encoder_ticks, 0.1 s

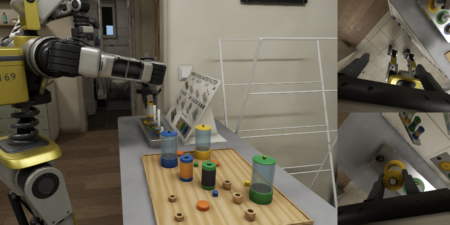R joints 78 10 -82 70 -112 80 35, 557 2 115, 24 10 -97, 40 -92 1, 40. L joints 135 50 -100 118 127 -98 68, 320 180 361, 0 0 -100, 0 -100 0, 110. Torso joints 478. Base. Camera -294 -958 414, 69 68 -25, 70 -71 0
2936,2161,1119,2839,774,2954,2451,40,3583,2613,908,3386,3490,928,2823,110,478,0,0,2048

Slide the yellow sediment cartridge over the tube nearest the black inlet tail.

2932,2160,1115,2836,771,2948,2449,55,3583,2613,908,3386,3490,928,2823,110,478,0,0,2048
